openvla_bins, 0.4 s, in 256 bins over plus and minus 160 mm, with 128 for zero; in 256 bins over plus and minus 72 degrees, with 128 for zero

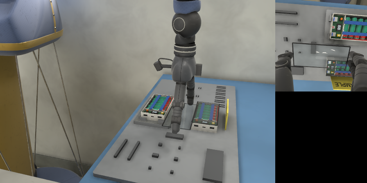R 132 62 825, 1 93 36, 30 -35 89, 152, tips 0 -100 173, 15 97 174, -15 96 174. Base. Camera 433, 0 -93 -36

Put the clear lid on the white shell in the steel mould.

105 105 190 128 128 128 255 128 128 128 128 128 128 128 128 128 128 128 128
